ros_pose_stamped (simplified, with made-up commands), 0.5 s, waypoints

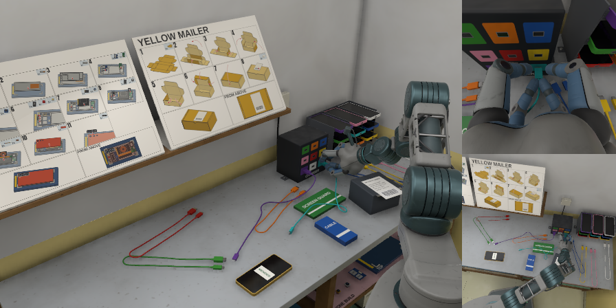R 504 -569 54, 78 -30 -54, -61 -53 -59, 22, tips 0 -30 158, 30 0 157, 0 11 156, -11 0 156. Base. Camera 37 814 854, 48 -74 -47, -85 -53 -1
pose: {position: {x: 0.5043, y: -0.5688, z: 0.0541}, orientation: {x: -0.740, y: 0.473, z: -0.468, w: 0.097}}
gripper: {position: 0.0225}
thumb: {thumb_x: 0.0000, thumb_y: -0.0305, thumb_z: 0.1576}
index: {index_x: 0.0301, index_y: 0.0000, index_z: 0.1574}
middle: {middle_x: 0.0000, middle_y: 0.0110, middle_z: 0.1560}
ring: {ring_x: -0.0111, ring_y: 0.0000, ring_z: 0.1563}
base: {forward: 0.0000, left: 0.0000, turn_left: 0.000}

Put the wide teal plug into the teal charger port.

pose: {position: {x: 0.5152, y: -0.5715, z: 0.0547}, orientation: {x: -0.737, y: 0.470, z: -0.477, w: 0.096}}
gripper: {position: 0.0079}
thumb: {thumb_x: 0.0000, thumb_y: -0.0301, thumb_z: 0.1575}
index: {index_x: 0.0294, index_y: 0.0000, index_z: 0.1574}
middle: {middle_x: 0.0000, middle_y: -0.0059, middle_z: 0.1461}
ring: {ring_x: 0.0062, ring_y: 0.0000, ring_z: 0.1461}
base: {forward: -0.0001, left: 0.0000, turn_left: -0.001}
